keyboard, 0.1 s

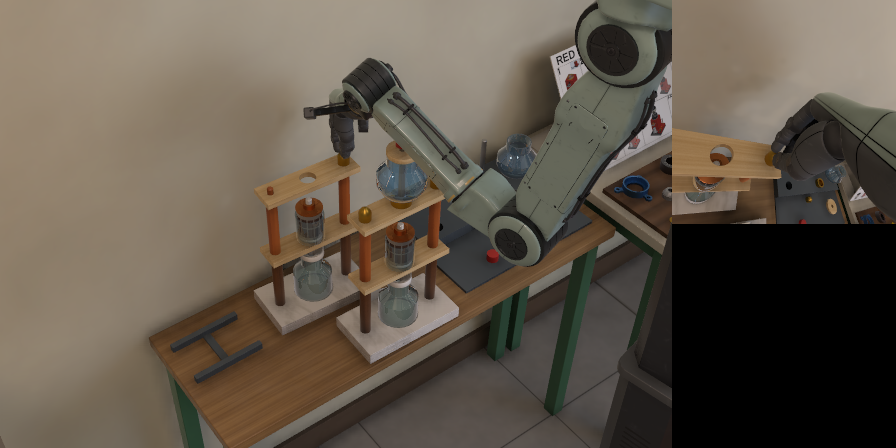R -10 1142 1440, -3 100 3, -13 -3 99, 0, tips 20 46 148, 31 63 150, 8 63 149, -14 48 77. Base. Camera 1509, -2 68 73, 100 2 0

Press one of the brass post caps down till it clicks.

> d3 r12 w1 middle 0 1 1
